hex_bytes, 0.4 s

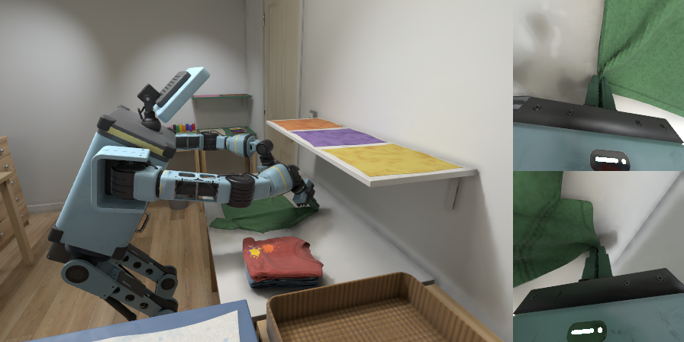R 252 565 1156, 62 76 18, 40 -51 76, 3. L 77 566 1402, 19 98 -4, -93 17 -32, 3. Base. Camera 598, 0 33 95, 100 1 0

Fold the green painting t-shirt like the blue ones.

800800800800800800F717DF75F8198977E083BF67800800800
